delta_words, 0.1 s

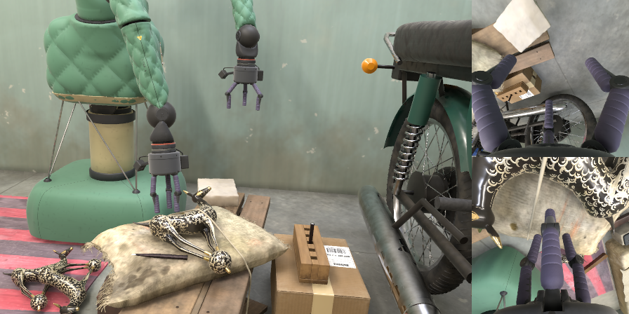R -160 424 971, 10 98 -19, 1 -19 -98, 46. L 38 214 1385, 0 100 0, 7 0 100, 102. Camera 706, 1 27 96, 100 -5 0

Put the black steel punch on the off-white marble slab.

R left 2 up 50 near 21 ccw 1 close 1 L right 0 tipaway 0
